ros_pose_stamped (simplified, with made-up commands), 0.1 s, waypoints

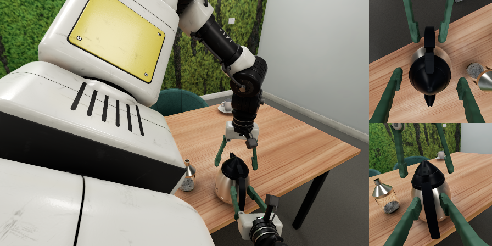R 476 441 850, 25 94 -24, 97 -26 0, 40. L 497 531 891, 0 0 -100, -91 42 0, 117. Camera 173 87 1362, 25 83 -51, 96 -29 0
right_pose: {position: {x: 0.4761, y: 0.4412, z: 0.8496}, orientation: {x: -0.626, y: -0.479, z: -0.487, w: 0.376}}
right_gripper: {position: 0.0396}
left_pose: {position: {x: 0.4968, y: 0.5308, z: 0.8907}, orientation: {x: -0.540, y: 0.842, z: 0.000, w: 0.001}}
left_gripper: {position: 0.1172}

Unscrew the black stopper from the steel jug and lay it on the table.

right_pose: {position: {x: 0.4758, y: 0.4434, z: 0.8493}, orientation: {x: -0.626, y: -0.479, z: -0.487, w: 0.375}}
right_gripper: {position: 0.0000}
left_pose: {position: {x: 0.4966, y: 0.5309, z: 0.9081}, orientation: {x: -0.798, y: 0.602, z: 0.001, w: -0.001}}
